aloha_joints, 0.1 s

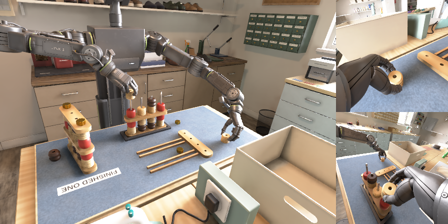R joints 108 58 -109 127 88 -37 50, 430 -74 230, -23 39 -89, 86 50 0, 31, tips 13 16 104, 20 59 105, 6 60 105, -9 36 47, -18 35 43. L joints 62 39 -68 44 111 -44 -13, 672 291 42, -5 -50 -87, -100 10 0, 37, tips 13 -12 104, 20 -62 105, 5 -60 106, -8 -34 55, -17 -33 50. Torso joints 798. Base. Camera 1161 -347 526, -75 48 -45, 51 86 5
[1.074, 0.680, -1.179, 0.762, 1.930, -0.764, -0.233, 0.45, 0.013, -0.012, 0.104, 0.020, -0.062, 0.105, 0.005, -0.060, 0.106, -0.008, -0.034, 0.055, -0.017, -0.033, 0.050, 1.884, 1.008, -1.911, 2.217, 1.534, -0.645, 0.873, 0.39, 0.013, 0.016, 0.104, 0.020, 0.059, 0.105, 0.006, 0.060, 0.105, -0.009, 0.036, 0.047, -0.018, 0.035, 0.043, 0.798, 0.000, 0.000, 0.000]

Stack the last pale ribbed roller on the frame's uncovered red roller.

[1.074, 0.680, -1.180, 0.763, 1.929, -0.764, -0.233, 0.41, 0.012, -0.012, 0.104, 0.020, -0.056, 0.105, 0.005, -0.060, 0.105, -0.008, -0.034, 0.055, -0.017, -0.033, 0.050, 1.880, 1.007, -1.914, 2.217, 1.527, -0.642, 0.876, 0.19, 0.014, 0.039, 0.098, 0.018, 0.048, 0.102, 0.005, 0.049, 0.101, -0.009, 0.036, 0.046, -0.018, 0.034, 0.043, 0.798, 0.000, 0.000, 0.000]
